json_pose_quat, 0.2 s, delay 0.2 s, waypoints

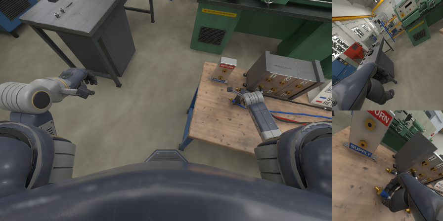R 462 -437 883, 0 0 -100, 81 -58 0, 12, tips 15 33 125, 20 61 126, 4 59 125, -13 56 123, -28 56 109. L 384 297 1153, 21 0 -98, -98 0 -21, 25, tips 15 -27 124, 21 -67 125, 5 -67 125, -12 -68 121, -27 -70 109. Base. Head 0 66. Camera 91 -1 1576, 41 0 -91, 0 -100 0
{"right": {"position": [0.462, -0.437, 0.883], "rotation": [0.001, -0.889, -0.458, -0.002], "gripper": 0.012, "thumb": [0.015, 0.033, 0.125], "index": [0.020, 0.061, 0.126], "middle": [0.004, 0.059, 0.125], "ring": [-0.013, 0.056, 0.123], "little": [-0.028, 0.056, 0.109]}, "left": {"position": [0.384, 0.297, 1.153], "rotation": [0.072, -0.702, 0.705, -0.074], "gripper": 0.025, "thumb": [0.015, -0.027, 0.124], "index": [0.021, -0.067, 0.125], "middle": [0.005, -0.067, 0.125], "ring": [-0.012, -0.068, 0.121], "little": [-0.027, -0.070, 0.109]}, "base": [0.000, 0.000, 0.000], "head": [0.000, 1.150]}

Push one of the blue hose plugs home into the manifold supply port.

{"right": {"position": [0.440, -0.366, 0.886], "rotation": [0.002, -0.971, -0.238, 0.001], "gripper": 0.000, "thumb": [0.017, 0.057, 0.116], "index": [0.020, 0.047, 0.121], "middle": [0.004, 0.054, 0.123], "ring": [-0.013, 0.054, 0.121], "little": [-0.027, 0.056, 0.109]}, "left": {"position": [0.385, 0.297, 1.152], "rotation": [0.069, -0.704, 0.703, -0.075], "index": [0.021, -0.068, 0.125], "ring": [-0.013, -0.067, 0.121], "little": [-0.027, -0.069, 0.110]}, "head": [0.001, 1.149]}
